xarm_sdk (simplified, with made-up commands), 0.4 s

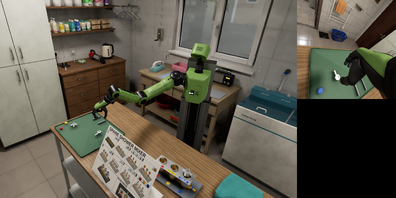R 591 -571 1000, 0 1 -100, 42 -91 -1, 42, tips 15 18 124, 24 76 125, 6 76 125, -10 40 66. Base. Camera 1551 146 1775, -83 -31 -47, -37 93 3
arm.set_servo_cartesian([591.5, -571.0, 1000.5, -179.5, 0.0, 24.8])
arm.set_gripper_position(375)
arm.move_thumb(14.7, 18.2, 124.3)
arm.move_index(23.6, 75.6, 125.1)
arm.move_middle(6.4, 75.6, 125.5)
arm.move_ring(-9.9, 40.0, 65.6)
base.move(0.0, 0.0, 0.0)

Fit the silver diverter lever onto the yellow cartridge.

arm.set_servo_cartesian([581.2, -606.0, 1000.5, -179.9, 0.1, 22.5])
arm.move_thumb(14.8, 18.1, 124.3)
arm.move_middle(6.5, 75.3, 125.3)
arm.move_ring(-9.8, 39.8, 65.8)
